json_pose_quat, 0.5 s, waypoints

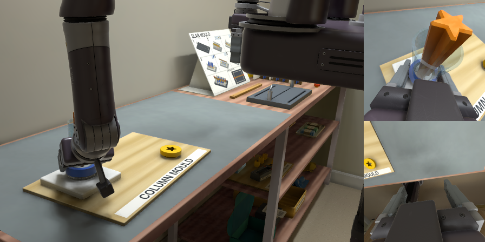R 294 -287 246, 0 0 -100, 0 -100 0, 94. L 450 229 54, 64 -48 -60, -58 -81 2, 67. Base. Camera -110 803 410, 46 -83 -31, -87 -49 5
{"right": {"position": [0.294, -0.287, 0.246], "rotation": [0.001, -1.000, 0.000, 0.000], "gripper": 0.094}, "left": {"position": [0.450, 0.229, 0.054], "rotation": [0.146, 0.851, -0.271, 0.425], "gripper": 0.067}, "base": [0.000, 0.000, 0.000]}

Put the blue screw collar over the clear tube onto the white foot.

{"right": {"position": [0.297, -0.288, 0.245]}, "left": {"position": [0.443, 0.226, 0.047], "rotation": [0.309, 0.635, -0.636, 0.312], "gripper": 0.057}}
